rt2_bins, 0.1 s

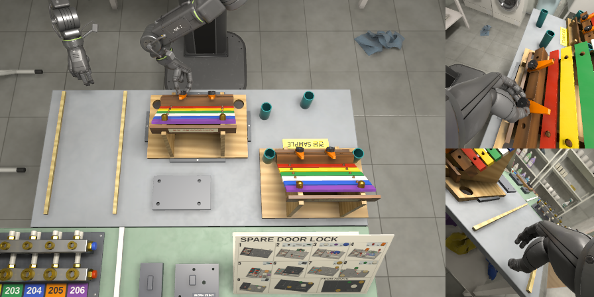R 449 -374 90, 10 0 -100, 98 20 10, 30, tips 13 18 104, 20 61 105, 5 61 106, -8 34 56, -18 33 50. L 506 -50 95, 77 0 -64, 44 -73 52, 17, tips 13 -24 104, 20 -53 105, 5 -54 105, -9 -35 47, -18 -35 43. Base. Camera 1126 77 1246, -34 1 -94, 1 100 0

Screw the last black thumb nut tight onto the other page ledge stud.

0 128 128 128 128 128 128 159 128 128 128 128 128 128 128 128 128 128 128 128 128 128 128 128 128 128 128 128 128 245 129 132 130 128 128 128 127 125 130 128 127 128 128 129 128 128 128 128
